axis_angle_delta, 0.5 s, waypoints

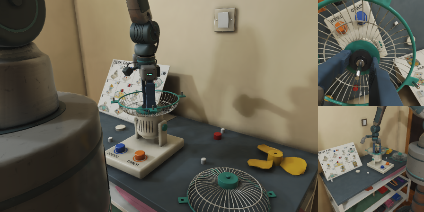R 469 259 180, 3 7 -100, 40 91 7, 49. Base. Camera 12 -460 464, 54 77 -33, 81 -59 -4

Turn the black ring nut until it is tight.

position: 1.2 -1.3 -0.1; rotation: 0.00 0.00 -1.00 44.1; gripper: 3.9
base: 0.0 0.0 0.0
